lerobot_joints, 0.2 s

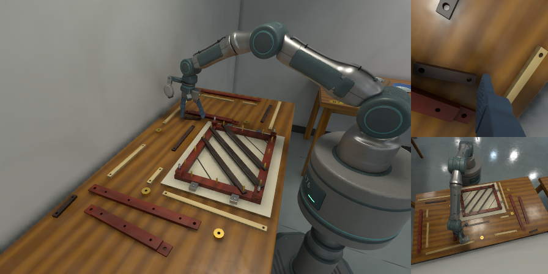R joints 39 63 57 7 51 57, 643 -461 26, 17 -2 -98, 97 -17 18, 90. Torso joints 202. Base. Camera 577 563 576, -4 -83 -56, -100 4 2
{"j1.pos": 38.6, "j2.pos": 63.2, "j3.pos": 56.7, "j4.pos": 6.6, "j5.pos": 51.4, "j6.pos": 57.3, "grip.pos": 100, "t1.pos": 202.1, "forward.pos": 0.0, "left.pos": 0.0, "turn_left.pos": 0.0}

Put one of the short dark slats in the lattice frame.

{"j1.pos": 38.6, "j2.pos": 63.9, "j3.pos": 56.7, "j4.pos": 6.7, "j5.pos": 50.6, "j6.pos": 57.2, "grip.pos": 100, "t1.pos": 202.1, "forward.pos": 0.0, "left.pos": 0.0, "turn_left.pos": 0.0}
